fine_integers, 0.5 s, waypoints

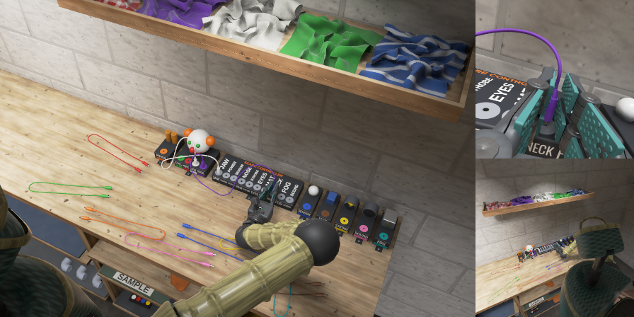R 896 -331 920, 99 -11 2, -11 -99 0, 12. Camera -117 -545 2249, 63 22 -75, 33 -95 0
89576,-33065,92010,21467,-1262,21824,1172

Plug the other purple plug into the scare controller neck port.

88976,-32977,91419,21523,-1259,21751,0
